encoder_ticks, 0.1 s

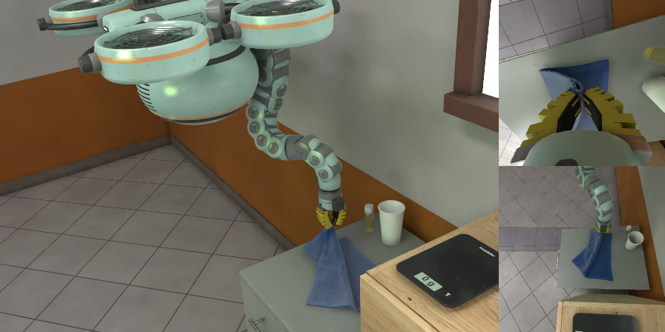R joints 72 -5 11 29 21 -33 33, 284 -209 102, 0 -2 -100, 100 -9 0, 4. Torso joints 621. Camera -523 -1399 1067, 37 81 -46, 88 -47 -11
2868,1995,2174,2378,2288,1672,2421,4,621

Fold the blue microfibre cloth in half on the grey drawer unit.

2827,2000,2159,2366,2269,1678,2434,6,621
